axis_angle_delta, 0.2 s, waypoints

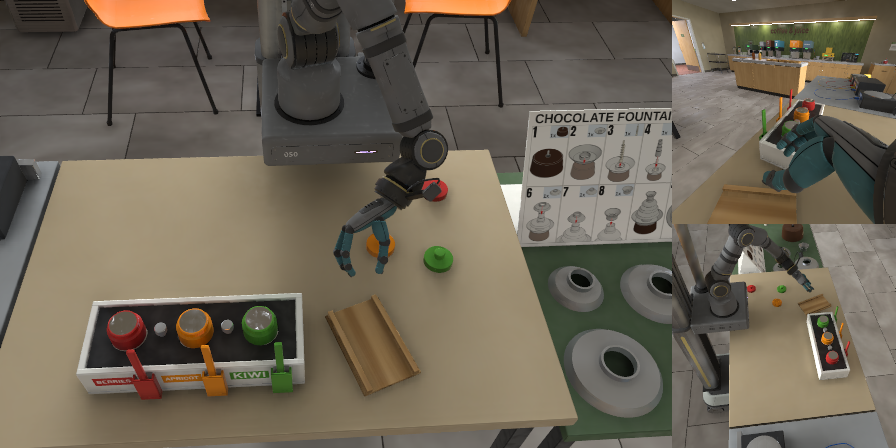R 520 70 177, 68 1 -74, 5 -100 4, 33, tips 13 17 105, 18 62 106, 3 62 105. Base. Camera 1082 -38 962, -64 7 -77, 7 100 2

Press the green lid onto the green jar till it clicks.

position: -3.8 5.0 -2.6; rotation: -0.06 0.99 0.14 10.8; gripper: 3.3; thumb: 0.0 0.0 0.0; index: 0.0 0.1 -0.1; middle: 0.0 0.0 0.0
base: 0.0 0.0 0.0
